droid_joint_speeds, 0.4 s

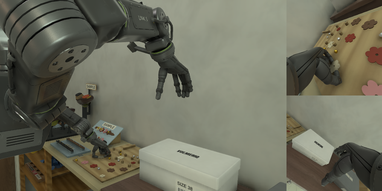R joints 37 121 -12 124 112 -64 26, 372 -372 419, 0 0 -100, 100 0 0, 81, tips 13 -10 103, 18 89 104, 3 90 105, -11 90 102, -24 88 86. L joints 75 54 -112 104 38 -31 52, 501 195 5, 0 0 -100, -88 48 0, 18, tips 13 -18 90, 14 -60 90, 6 -37 59, -8 -34 53, -17 -33 48. Torso joints 758. Base. Camera -104 -767 494, 68 72 -13, 73 -68 2

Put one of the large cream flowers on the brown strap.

[0.00, 0.00, 0.00, 0.00, 0.00, 0.00, 0.00, 0.00, 0.000, 0.000, 0.000, 0.000, 0.000, 0.000, 0.000, 0.000, 0.000, 0.000, 0.000, 0.000, 0.000, 0.000, 0.000, 0.10, 0.05, -0.01, 0.09, 0.10, -0.05, -0.06, 0.85, 0.002, -0.005, -0.001, 0.002, 0.004, 0.002, 0.000, -0.001, -0.006, 0.000, 0.000, -0.006, -0.001, 0.000, -0.006, 0.000, 0.000, 0.000, 0.000]
